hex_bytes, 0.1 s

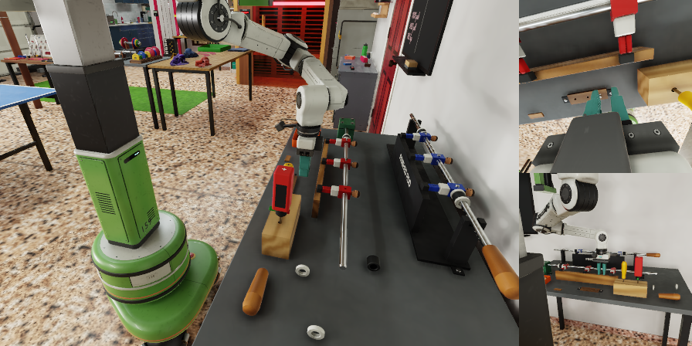R 143 440 777, 0 100 0, -27 0 -96, 22. Base. Camera 1366, 0 50 86, 100 0 0

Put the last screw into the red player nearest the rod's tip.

7527AC88F800800800C47800800800
